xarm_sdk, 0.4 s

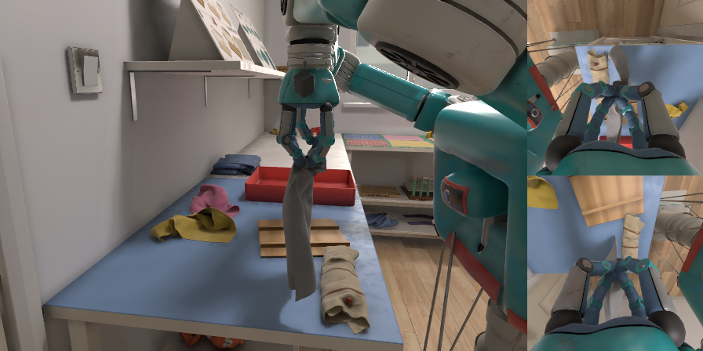R 399 -68 263, 1 1 -100, -67 74 0, 3, tips 0 -9 120, 9 0 119, 0 8 120, -3 0 117. L 410 127 264, 0 1 -100, 74 67 0, 6, tips 0 9 119, 9 0 119, 0 -10 120, -8 0 119. Base. Camera 405 646 371, 12 -96 -24, -99 -13 0
right.set_servo_cartesian([399.3, -67.9, 263.0, -179.9, 0.6, -137.8])
right.set_gripper_position(22)
right.move_thumb(0.0, -9.1, 119.8)
right.move_index(9.2, 0.0, 119.4)
right.move_middle(0.0, 7.6, 119.6)
right.move_ring(-3.0, 0.0, 117.2)
left.set_servo_cartesian([410.4, 127.3, 264.4, 179.9, -0.4, 132.3])
left.set_gripper_position(39)
left.move_thumb(0.0, 9.4, 119.4)
left.move_index(9.4, 0.0, 119.4)
left.move_middle(0.0, -9.8, 119.7)
left.move_ring(-8.3, 0.0, 119.4)
base.move(0.0, 0.0, 0.0)

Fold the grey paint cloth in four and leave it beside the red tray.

right.set_gripper_position(0)
right.move_thumb(0.0, 4.5, 110.3)
right.move_index(-13.3, 0.0, 103.7)
right.move_middle(0.0, -14.2, 103.4)
right.move_ring(13.1, 0.0, 104.9)
left.set_gripper_position(0)
left.move_thumb(0.0, -4.5, 110.3)
left.move_index(-12.5, 0.0, 104.1)
left.move_middle(0.0, 13.1, 103.6)
left.move_ring(13.6, 0.0, 104.0)
base.move(0.1, 0.0, 0.0)
